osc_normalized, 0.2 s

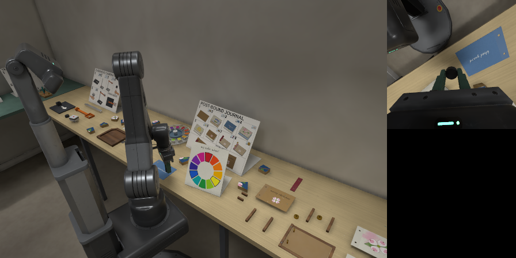R 270 193 79, 1 -1 -100, 25 97 0, 27. Base. Camera -181 -726 928, 48 70 -53, 80 -60 -7

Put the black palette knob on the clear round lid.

[0.082, 0.288, 0.001, 0.004, 0.007, 0.119, 1.00, 0.000, 0.000, 0.000]
